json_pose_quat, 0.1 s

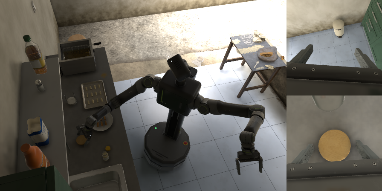R 667 -514 31, 49 -23 -84, -43 -90 0, 110. L 457 624 434, 48 48 -73, 53 -82 -20, 110. Camera 1189 291 1779, -53 -28 -80, -50 87 3
{"right": {"position": [0.667, -0.514, 0.031], "rotation": [0.059, 0.937, -0.211, 0.273], "gripper": 0.110}, "left": {"position": [0.457, 0.624, 0.434], "rotation": [0.189, -0.902, -0.227, -0.313], "gripper": 0.110}}

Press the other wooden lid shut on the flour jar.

{"right": {"position": [0.668, -0.514, 0.027], "rotation": [0.060, 0.936, -0.212, 0.274]}, "left": {"position": [0.457, 0.625, 0.434]}}
